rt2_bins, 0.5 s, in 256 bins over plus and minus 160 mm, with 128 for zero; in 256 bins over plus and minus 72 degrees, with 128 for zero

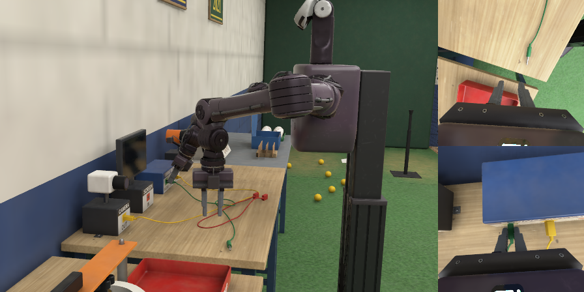R 605 -335 54, 47 -5 -88, -10 -99 1, 13. L 372 303 134, -1 0 -100, -99 -15 1, 31. Base. Camera 253 1592 558, 8 -98 -18, -100 -8 2

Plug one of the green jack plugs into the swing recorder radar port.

0 129 128 128 128 129 128 189 128 128 128 128 128 128 184 128 128 128
